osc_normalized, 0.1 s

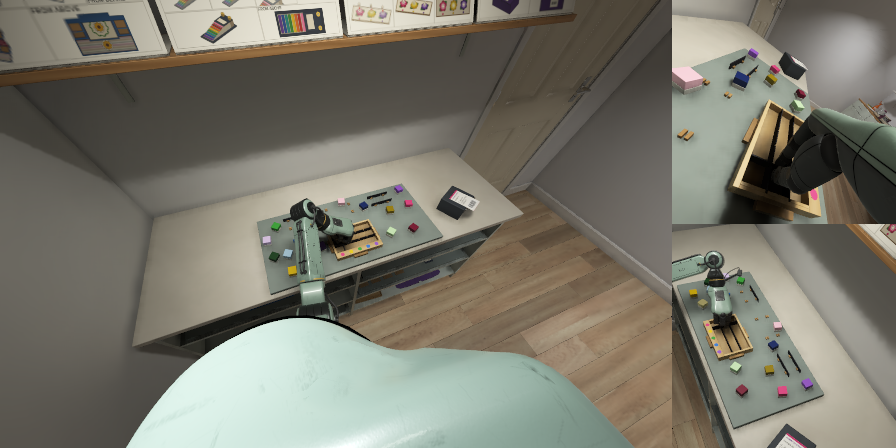R 547 -298 44, -2 -5 -100, -31 -95 6, 0, tips 20 41 149, 23 61 150, 8 54 76, -14 52 67. Base. Camera 96 -35 826, 54 -28 -79, -46 -89 0

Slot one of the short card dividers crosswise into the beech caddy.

[-0.002, 0.008, 0.012, 0.000, 0.000, 0.000, 0.88, 0.000, -0.019, 0.000, -0.001, 0.044, -0.004, 0.000, -0.006, 0.031, 0.000, -0.012, 0.025, 0.000, 0.000, 0.000]
